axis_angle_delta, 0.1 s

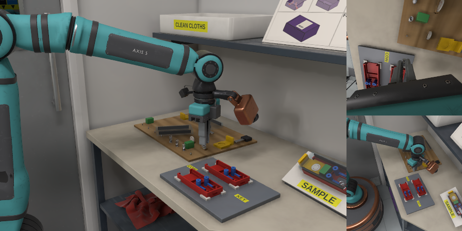R 592 -205 81, 0 0 -100, 92 38 0, 9. Camera -48 -973 482, 54 78 -31, 82 -57 -2

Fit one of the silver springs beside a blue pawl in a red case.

position: 0.0 -7.8 0.1; rotation: -0.02 0.02 1.00 10.0; gripper: 0.6
